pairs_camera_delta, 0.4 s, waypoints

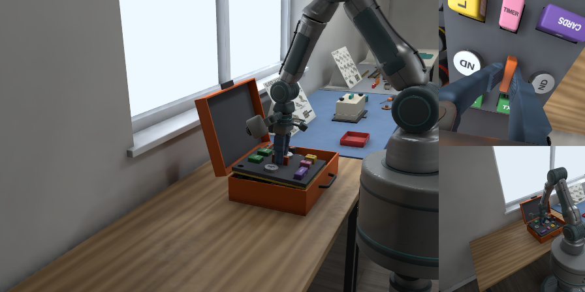R 209 50 1545, -3 94 35, -48 29 -83, 15. Base. Camera 685, -3 -95 -32

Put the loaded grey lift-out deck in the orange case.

position x=+2 y=+9 z=-5 rotation rx=+0.1 ry=+0.0 rz=-0.2 grip=-15 | base forward=+0 left=+1 turn_left=+0.0
